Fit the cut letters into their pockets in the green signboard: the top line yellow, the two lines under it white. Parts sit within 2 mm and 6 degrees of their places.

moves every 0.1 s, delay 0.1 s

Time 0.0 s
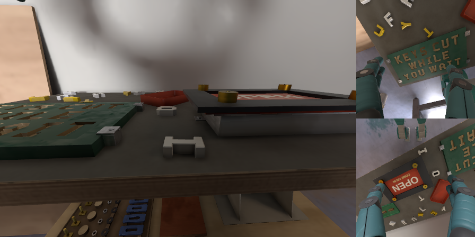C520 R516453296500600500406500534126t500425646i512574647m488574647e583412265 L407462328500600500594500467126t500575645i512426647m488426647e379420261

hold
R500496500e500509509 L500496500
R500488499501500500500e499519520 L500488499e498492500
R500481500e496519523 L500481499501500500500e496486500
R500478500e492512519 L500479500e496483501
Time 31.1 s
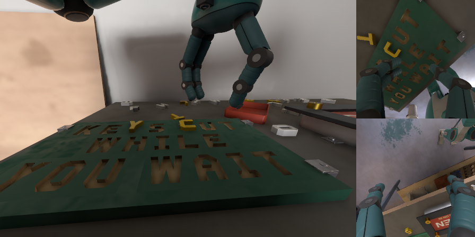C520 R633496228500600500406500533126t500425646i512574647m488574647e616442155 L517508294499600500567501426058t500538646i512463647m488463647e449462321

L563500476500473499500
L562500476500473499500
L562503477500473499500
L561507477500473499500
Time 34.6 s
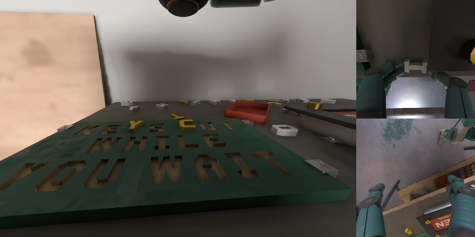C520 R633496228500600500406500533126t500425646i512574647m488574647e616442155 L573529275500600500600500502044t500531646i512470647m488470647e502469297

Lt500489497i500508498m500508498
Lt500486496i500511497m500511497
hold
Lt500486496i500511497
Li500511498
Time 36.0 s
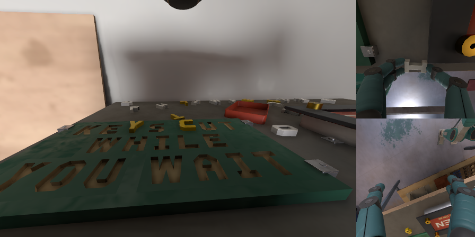C520 R633496228500600500406500533126t500425646i512574647m488574647e616442155 L572525273500600500600500502042t500530645i512471647m488471646e502467298

L498477499500502500500
L493472501500507500500
L485472503500513500500
L474475505500522500500
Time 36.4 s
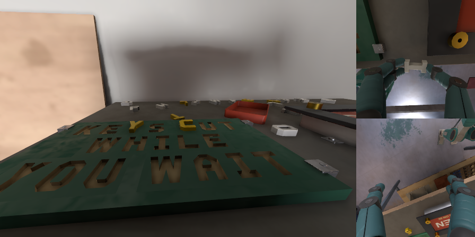C520 R633496228500600500406500533126t500425646i512574647m488574647e616442155 L570516273500600500600500497042t500530645i512471647m488471646e500462299

L464482506500531500500
L458490507500536500500
L455497507500539501500
L454500507500540501500
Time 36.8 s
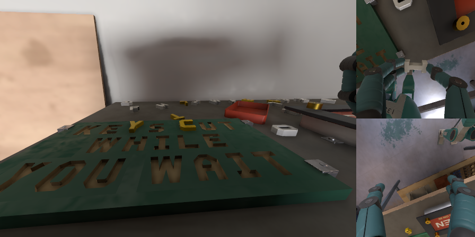C520 R633496228500600500406500533126t500425646i512574647m488574647e616442155 L559508275501600500593499463042t500530645i512471647m488471646e489459307

L454501508499539500500
L454506508499539500500
L455512507500539501500
L461517506501534501500
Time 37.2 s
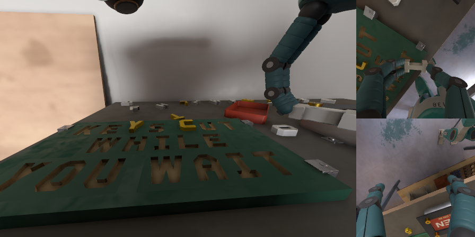C520 R633496228500600500406500533126t500425646i512574647m488574647e616442155 L536509278501600499550499414042t500530645i512471647m488471646e472462316

L468520505500528500500
L480520503500518500500
L490516502500509501500
L497509501
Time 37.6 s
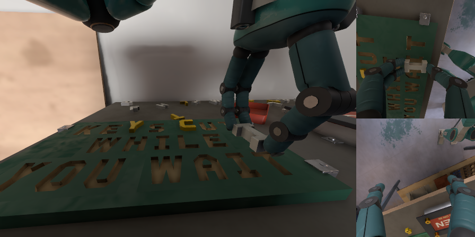C520 R633496228500600500406500533126t500425646i512574647m488574647e616442155 L522517280501600500511500401042t500530645i512471647m488471646e459468320

hold
hold
hold
hold
L500504500
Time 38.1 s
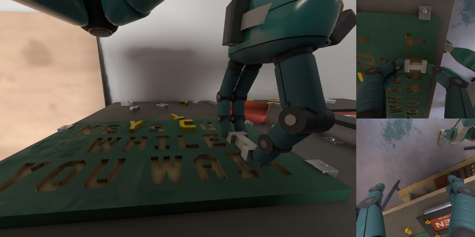C520 R633496228500600500406500533126t500425646i512574647m488574647e616442155 L521519281500600500509500400042t500530645i512471647m488471646e459470320

L501508500501500499500
L501509500
L500508500
L500508500
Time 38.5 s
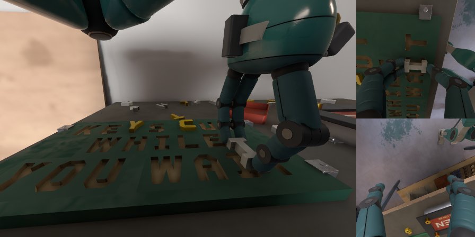C520 R633496228500600500406500533126t500425646i512574647m488574647e616442155 L522522281500600501508501400042t500530645i512471647m488471646e459471320

L500508500
L500507500
L500506500
L500504501
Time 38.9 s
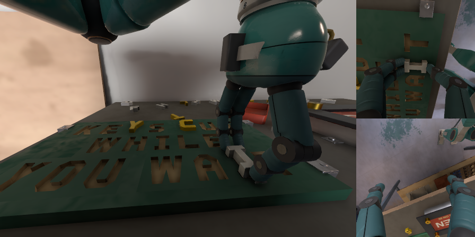C520 R633496228500600500406500533126t500425646i512574647m488574647e616442155 L521525281500600501509501400042t500530645i512471647m488471646e458473320

L500503500
hold
L500503500500500500500
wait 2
L500502500t500493499i500506499m500505499
L500501500t500500501i500501500m500501500
L500499500t500502500i500499500m500499500
L500498500t500503500i500497500m500497500
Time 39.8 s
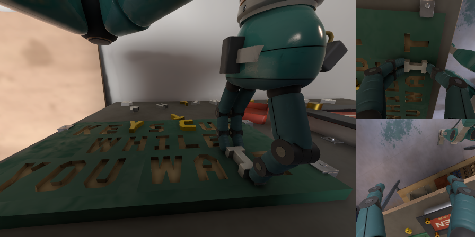C520 R633496228500600500406500533126t500425646i512574647m488574647e616442155 L522526281501600501509501400043t500530646i512470647m488470646e458474320

L500495500t500503499i500496500m500496500
L500493500
L500493501t500502500
L500494501t500502500
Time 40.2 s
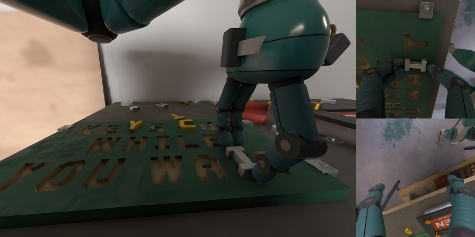C520 R633496228500600500406500533126t500425646i512574647m488574647e616442155 L522524281501600501509501400050t500534645i512467647m488467646e459473320

L500496500
hold
hold
hold
